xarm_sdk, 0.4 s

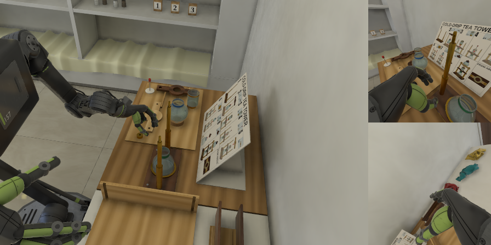R 441 -416 1307, 70 65 -29, 57 -75 -33, 96, tips 15 -12 123, 21 106 124, 4 106 125, -13 107 122, -28 104 102. L 495 132 926, 53 -23 -82, -44 -90 -2, 40, tips 15 -20 124, 24 -75 125, 6 -75 125, -10 -40 65, -22 -39 59. Base. Camera 607 -656 1699, 2 73 -68, 100 4 7
right.set_servo_cartesian([441.5, -416.1, 1306.5, -130.8, -64.1, -9.1])
right.set_gripper_position(850)
right.move_thumb(14.9, -12.0, 123.1)
right.move_index(21.1, 105.7, 124.2)
right.move_middle(3.9, 106.3, 125.3)
right.move_ring(-12.6, 106.7, 121.6)
right.move_little(-28.2, 104.4, 102.2)
left.set_servo_cartesian([494.6, 132.0, 925.7, -178.3, -35.1, -27.0])
left.set_gripper_position(357)
left.move_thumb(15.4, -20.0, 124.0)
left.move_index(23.7, -75.3, 125.3)
left.move_middle(6.1, -75.4, 125.2)
left.move_ring(-9.7, -40.1, 65.3)
left.move_little(-21.6, -38.7, 59.1)
base.move(0.0, 0.0, 0.0)

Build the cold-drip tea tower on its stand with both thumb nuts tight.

right.set_servo_cartesian([442.1, -416.5, 1306.2, -130.9, -64.1, -9.1])
right.move_index(21.1, 105.6, 124.2)
left.set_servo_cartesian([498.3, 233.9, 922.8, -178.4, -26.8, -29.2])
left.set_gripper_position(367)
left.move_thumb(15.4, -18.3, 123.8)
left.move_index(23.7, -74.8, 125.2)
left.move_middle(6.3, -74.2, 125.1)
left.move_ring(-9.8, -40.2, 65.9)
left.move_little(-21.4, -38.7, 59.1)
base.move(0.0, 0.2, 0.0)
